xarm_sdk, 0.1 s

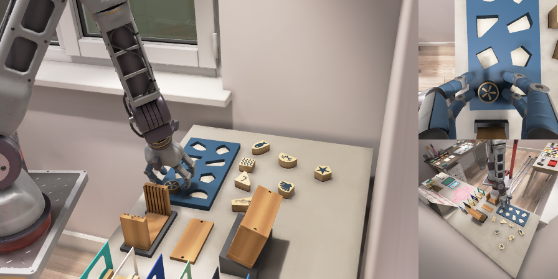R 617 236 41, 7 30 -95, 97 -24 0, 52, tips 18 -34 146, 18 34 146, -18 33 147, -18 -34 147. Base. Camera 847 -755 785, -11 84 -53, 99 9 -6
arm.set_servo_cartesian([617.3, 235.6, 40.9, -179.8, -17.8, 76.3])
arm.set_gripper_position(350)
arm.move_thumb(18.4, -34.0, 146.4)
arm.move_index(18.4, 33.9, 146.4)
arm.move_middle(-18.4, 33.3, 146.6)
arm.move_ring(-18.4, -33.7, 146.7)
base.move(0.0, 0.0, 0.0)

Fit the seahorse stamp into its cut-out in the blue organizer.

arm.set_servo_cartesian([632.2, 230.8, 61.3, -180.4, -19.0, 77.2])
arm.set_gripper_position(359)
arm.move_thumb(18.4, -34.3, 146.4)
arm.move_index(18.4, 35.1, 146.4)
arm.move_middle(-18.4, 34.0, 146.6)
arm.move_ring(-18.4, -34.1, 146.8)
